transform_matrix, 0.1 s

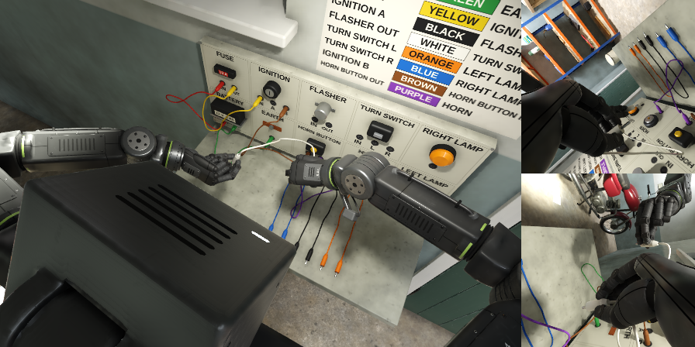R 485 39 202, 45 24 -86, -39 92 6, 4, tips 12 30 104, 20 47 105, 5 46 105, -9 36 47, -18 35 43. L 426 181 244, 87 -43 -24, 49 84 24, 7, tips 13 -27 105, 20 -46 106, 5 -47 105, -9 -36 47, -18 -35 43. Base. Camera 79 -82 868, 47 26 -84, 48 -88 -1
right matrix: -0.804 -0.386 0.452 0.485 -0.306 0.921 0.243 0.039 -0.510 0.058 -0.858 0.202; gripper: 0.004; thumb: 0.012 0.030 0.104; index: 0.020 0.047 0.105; middle: 0.005 0.046 0.105; ring: -0.009 0.036 0.047; little: -0.018 0.035 0.043
left matrix: -0.097 0.487 0.868 0.426 0.328 0.839 -0.434 0.181 -0.940 0.243 -0.241 0.244; gripper: 0.007; thumb: 0.013 -0.027 0.105; index: 0.020 -0.046 0.106; middle: 0.005 -0.047 0.105; ring: -0.009 -0.036 0.047; little: -0.018 -0.035 0.043
base: 0.000 0.000 0.000

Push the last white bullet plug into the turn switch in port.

right matrix: -0.620 -0.454 0.640 0.498 -0.475 0.866 0.154 0.038 -0.624 -0.208 -0.753 0.209; gripper: 0.000; thumb: 0.013 0.043 0.101; index: 0.018 0.040 0.103; middle: 0.005 0.041 0.103; ring: -0.009 0.035 0.047; little: -0.018 0.034 0.043
left matrix: -0.097 0.487 0.868 0.427 0.329 0.839 -0.434 0.181 -0.939 0.243 -0.241 0.244; gripper: 0.000; thumb: 0.015 -0.042 0.100; index: 0.018 -0.038 0.102; middle: 0.005 -0.042 0.102; little: -0.018 -0.034 0.043
